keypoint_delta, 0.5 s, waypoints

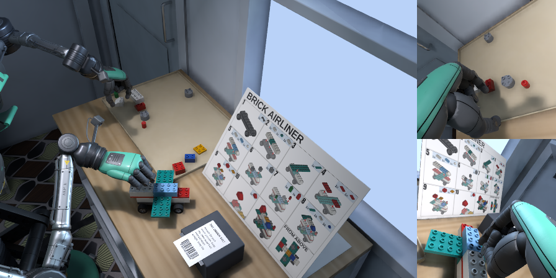R -153 779 660, 50 87 2, 84 -48 -27, 0, tips 21 44 80, 17 48 124, 6 44 75, -10 40 66, -22 39 60. L -289 775 1001, 0 100 0, -70 -1 -71, 27, tips 15 -18 124, 15 -76 126, 7 -44 74, -10 -41 66, -21 -39 59. Base. Camera 1717, 0 69 72, 100 0 0

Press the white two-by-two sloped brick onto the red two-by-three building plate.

R500501500499500500500500500t500501500i500500501m500500500r500500500l500500500 L466535600528500491468500509t500500500m500500500r500500499l499500500 B500500500
